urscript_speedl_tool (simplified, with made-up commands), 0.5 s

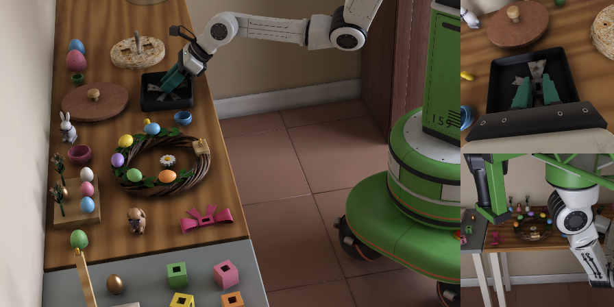R -254 1092 1809, -73 68 -5, -7 0 100, 25. Base. Camera 1117, -4 60 80, 100 7 0

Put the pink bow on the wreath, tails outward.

speedl(in_tool([-0.001, 0.000, 0.000, 0.00, 0.00, 0.00]), a=5)
rq_move(146)
set_base([0.000, 0.000, 0.000])
